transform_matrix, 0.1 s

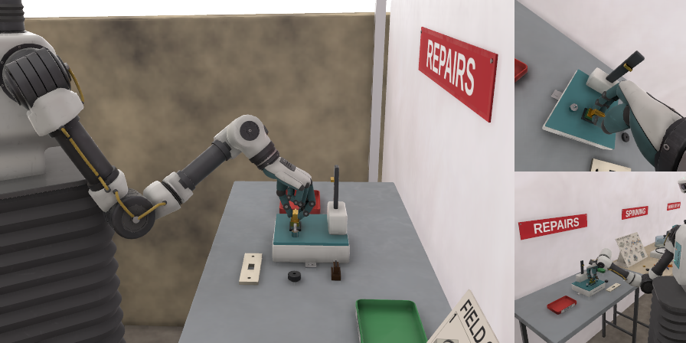R 523 -317 88, 3 0 -100, 77 -63 3, 7, tips 15 35 124, 24 56 126, 6 57 125, -10 43 55, -22 42 50. Base. Camera -153 -1356 591, 46 83 -31, 87 -49 -2
matrix: 0.634 0.773 0.035 0.523 0.773 -0.634 -0.003 -0.317 0.020 0.028 -0.999 0.088; gripper: 0.007; thumb: 0.015 0.035 0.124; index: 0.024 0.056 0.126; middle: 0.006 0.057 0.125; ring: -0.010 0.043 0.055; little: -0.022 0.042 0.050
base: 0.000 0.000 0.000

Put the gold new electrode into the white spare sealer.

matrix: 0.623 0.781 0.042 0.523 0.782 -0.623 -0.015 -0.317 0.014 0.043 -0.999 0.086; gripper: 0.000; thumb: 0.018 0.051 0.119; index: 0.022 0.046 0.122; middle: 0.006 0.050 0.122; ring: -0.010 0.043 0.056; little: -0.021 0.041 0.051
